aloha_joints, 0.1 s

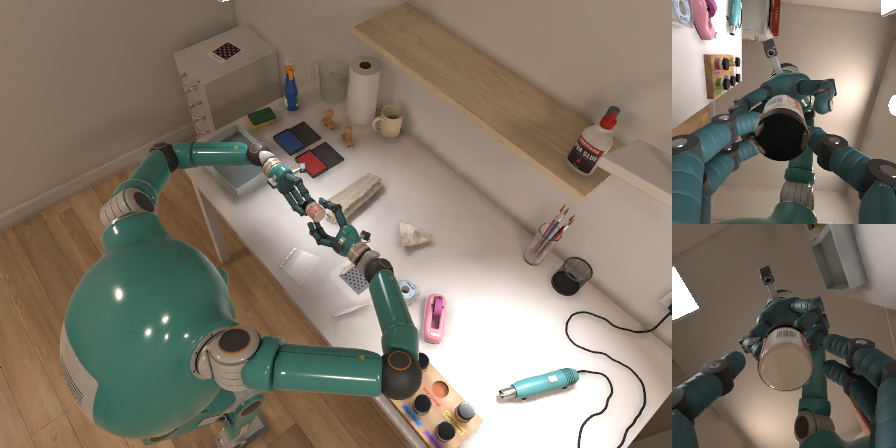R joints 102 75 -89 112 25 35 -100, 469 -12 258, -1 100 -4, -38 -4 -92, 62, tips 0 -40 145, 12 39 147, -12 39 146. L joints 58 61 -30 110 -33 42 -72, 468 36 257, -1 -100 2, 4 2 100, 32, tips 0 24 145, 12 -25 146, -12 -25 147. Torso joints 401. Base. Camera 7 -601 1305, 38 42 -82, 77 -64 3
[1.012, 1.065, -0.524, 1.919, -0.568, 0.738, -1.248, 0.26, 0.000, 0.024, 0.145, 0.012, -0.025, 0.146, -0.012, -0.025, 0.147, 1.781, 1.317, -1.562, 1.950, 0.443, 0.619, -1.747, 0.49, 0.000, -0.040, 0.145, 0.012, 0.039, 0.147, -0.012, 0.039, 0.146, 0.401, 0.000, 0.000, 0.000]

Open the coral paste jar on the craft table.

[1.002, 1.105, -0.483, 1.878, -0.577, 0.838, -1.308, 0.14, 0.000, -0.007, 0.130, 0.012, 0.001, 0.136, -0.012, 0.003, 0.136, 1.781, 1.317, -1.562, 1.948, 0.442, 0.621, -1.747, 0.50, 0.000, -0.041, 0.145, 0.012, 0.040, 0.146, -0.012, 0.040, 0.147, 0.401, 0.000, 0.000, 0.000]
